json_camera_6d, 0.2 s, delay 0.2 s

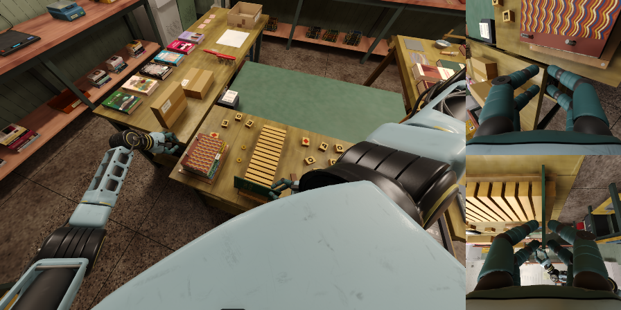R 170 149 616, -66 13 74, -36 81 -46, 12, tips 18 -14 131, 19 14 131, -19 14 131, -19 -14 131. L -275 -54 712, 33 -4 94, -14 99 9, 11, tips 19 13 131, 19 -14 131, -19 -14 131, -19 14 131. Base. Head -30 60. Camera 739, 0 -50 -87
{"right": {"position": [0.170, 0.149, 0.616], "rotation": [0.659, 0.573, 0.487, -0.360, 0.809, -0.465], "gripper": 0.012, "thumb": [0.018, -0.014, 0.131], "index": [0.019, 0.014, 0.131], "middle": [-0.019, 0.014, 0.131], "ring": [-0.019, -0.014, 0.131]}, "left": {"position": [-0.275, -0.054, 0.712], "rotation": [0.933, 0.163, -0.320, -0.140, 0.986, 0.094], "gripper": 0.011, "thumb": [0.019, 0.013, 0.131], "index": [0.019, -0.014, 0.131], "middle": [-0.019, -0.014, 0.131], "ring": [-0.019, 0.014, 0.131]}, "base": [0.000, 0.000, 0.000], "head": [-0.524, 1.047]}

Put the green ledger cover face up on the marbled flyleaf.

{"right": {"position": [0.170, 0.149, 0.616], "rotation": [0.660, 0.573, 0.486, -0.360, 0.809, -0.465], "gripper": 0.000, "thumb": [0.018, -0.006, 0.131], "index": [0.019, 0.009, 0.131], "middle": [-0.019, 0.007, 0.131], "ring": [-0.019, -0.009, 0.131]}, "left": {"position": [-0.275, -0.054, 0.712], "rotation": [0.933, 0.163, -0.321, -0.139, 0.986, 0.095], "gripper": 0.011, "thumb": [0.019, 0.014, 0.131], "index": [0.019, -0.014, 0.131], "middle": [-0.019, -0.014, 0.131], "ring": [-0.019, 0.014, 0.131]}, "base": [0.000, 0.000, 0.000], "head": [-0.523, 1.047]}
